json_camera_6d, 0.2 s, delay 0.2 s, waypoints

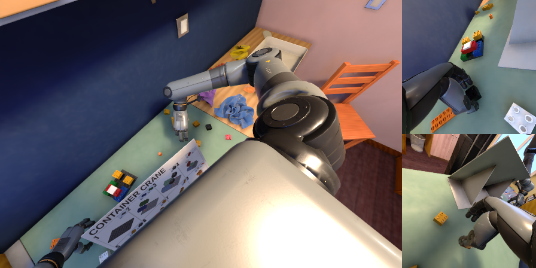R -83 -4 752, 0 51 86, -4 86 -51, 49, tips 17 14 124, 27 80 125, 6 80 125, -13 40 66. L -443 408 583, 0 51 86, 14 85 -51, 44, tips 16 -16 124, 26 -76 125, 6 -76 125, -13 -40 66. Base. Camera 737, 0 -51 -86
{"right": {"position": [-0.083, -0.004, 0.752], "rotation": [0.999, 0.038, -0.022, -0.044, 0.857, -0.513], "gripper": 0.049, "thumb": [0.017, 0.014, 0.124], "index": [0.027, 0.080, 0.125], "middle": [0.006, 0.080, 0.125], "ring": [-0.013, 0.040, 0.066]}, "left": {"position": [-0.443, 0.408, 0.583], "rotation": [0.990, -0.123, 0.072, 0.142, 0.849, -0.509], "gripper": 0.044, "thumb": [0.016, -0.016, 0.124], "index": [0.026, -0.076, 0.125], "middle": [0.006, -0.076, 0.125], "ring": [-0.013, -0.040, 0.066]}, "base": [0.000, 0.000, 0.000]}

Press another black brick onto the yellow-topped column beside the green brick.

{"right": {"position": [-0.082, -0.004, 0.753], "rotation": [0.999, 0.038, -0.022, -0.044, 0.857, -0.513], "gripper": 0.049, "thumb": [0.017, 0.014, 0.124], "index": [0.026, 0.080, 0.125], "middle": [0.006, 0.080, 0.125], "ring": [-0.013, 0.040, 0.066]}, "left": {"position": [-0.444, 0.410, 0.587], "rotation": [0.990, -0.123, 0.073, 0.143, 0.849, -0.508], "gripper": 0.028, "thumb": [0.016, -0.023, 0.124], "index": [0.025, -0.067, 0.125], "middle": [0.006, -0.068, 0.125], "ring": [-0.013, -0.040, 0.066]}, "base": [0.000, 0.000, 0.000]}
